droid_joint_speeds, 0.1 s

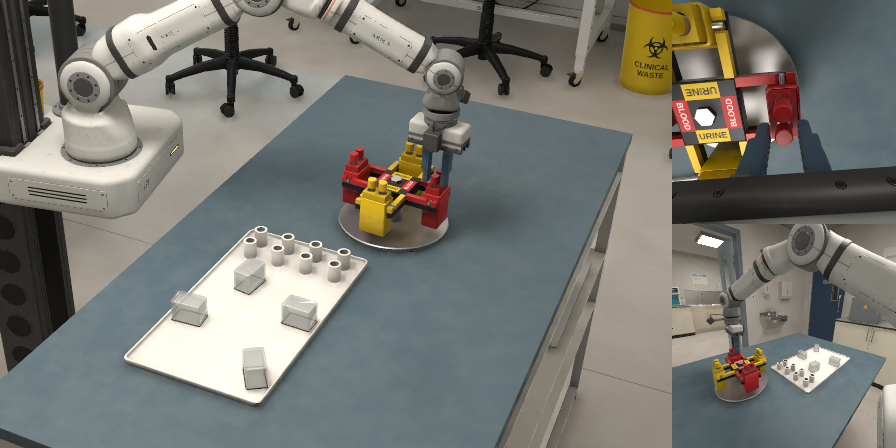R joints -4 53 65 0 62 -71, 745 49 142, 0 0 -100, 97 -26 0, 27. Torso joints 570. Base. Camera 920 -1674 1093, -18 83 -53, 97 23 3

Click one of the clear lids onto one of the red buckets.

[0.00, 0.00, 0.00, 0.00, 0.00, 0.00, 0.76, 0.000, 0.000, 0.000, 0.00]
